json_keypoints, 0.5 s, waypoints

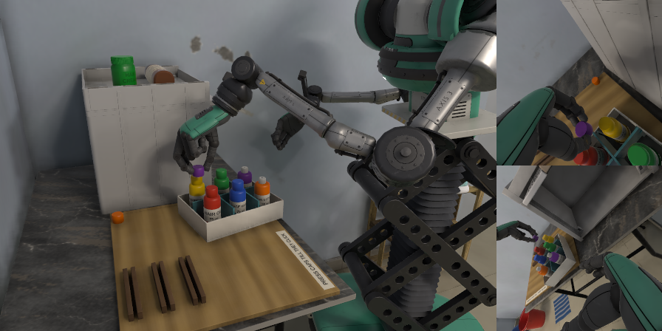R 305 -161 834, -5 98 -20, 93 -3 -37, 96, tips 15 -12 123, 21 106 124, 4 106 125, -13 107 122, -28 104 102. L 573 118 847, 1 0 -100, -99 -17 -1, 18, tips 16 -30 124, 24 -63 126, 6 -64 125, -11 -42 56, -22 -42 51. Base. Camera 528 879 1146, -8 -93 -37, -100 8 1
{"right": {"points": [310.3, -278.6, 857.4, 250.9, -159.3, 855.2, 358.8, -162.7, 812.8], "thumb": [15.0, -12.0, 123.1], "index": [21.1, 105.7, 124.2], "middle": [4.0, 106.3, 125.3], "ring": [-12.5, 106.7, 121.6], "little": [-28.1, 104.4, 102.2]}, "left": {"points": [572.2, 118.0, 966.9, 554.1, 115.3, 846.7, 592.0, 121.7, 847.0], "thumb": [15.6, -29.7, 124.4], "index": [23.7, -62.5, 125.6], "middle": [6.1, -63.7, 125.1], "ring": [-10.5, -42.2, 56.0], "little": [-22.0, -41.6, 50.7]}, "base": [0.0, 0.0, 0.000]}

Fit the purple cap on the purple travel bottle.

{"right": {"points": [310.2, -278.6, 857.2, 250.9, -159.3, 855.0, 358.8, -162.8, 812.5], "thumb": [14.9, -12.0, 123.1]}, "left": {"points": [480.6, 39.9, 965.2, 468.8, 38.4, 845.2, 492.1, 42.3, 845.2], "thumb": [17.1, -43.7, 120.4], "index": [22.3, -54.4, 123.0], "middle": [6.0, -57.8, 122.8], "ring": [-10.3, -42.1, 56.2], "little": [-21.6, -41.6, 50.7]}, "base": [0.1, -0.1, 0.000]}
